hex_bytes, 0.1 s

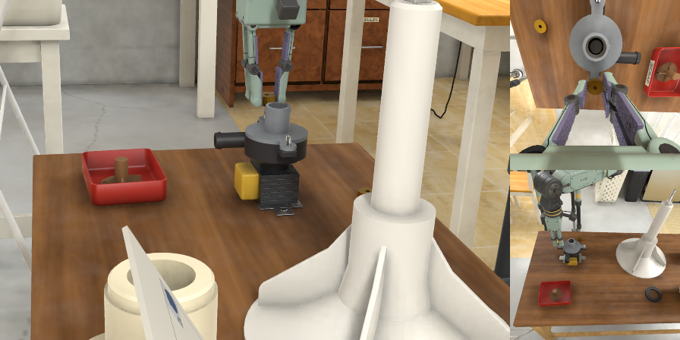R 30 309 1134, 0 100 -1, -96 0 -27, 24. Camera 1106, 2 35 94, 100 -4 0

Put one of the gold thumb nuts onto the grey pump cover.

7FC7FC81A800800800E06
